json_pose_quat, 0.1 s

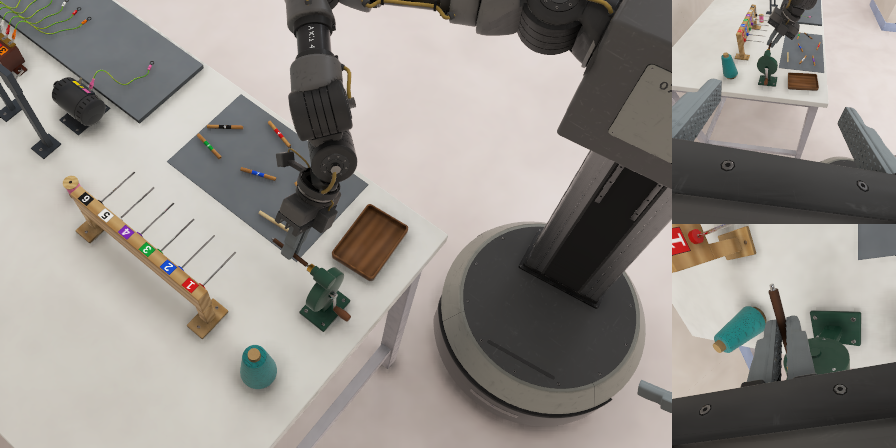R 483 -471 141, 51 -7 -86, -85 12 -52, 7. L 462 79 414, -5 -93 -37, -98 11 -16, 110. Camera 909 -140 1286, -39 -23 -89, -52 85 1
{"right": {"position": [0.483, -0.471, 0.141], "rotation": [0.176, -0.631, 0.728, -0.202], "gripper": 0.007}, "left": {"position": [0.462, 0.079, 0.414], "rotation": [0.373, 0.515, -0.646, 0.422], "gripper": 0.110}}

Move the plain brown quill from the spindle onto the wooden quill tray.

{"right": {"position": [0.481, -0.492, 0.141], "rotation": [0.176, -0.630, 0.729, -0.202], "gripper": 0.000}, "left": {"position": [0.462, 0.078, 0.415]}}
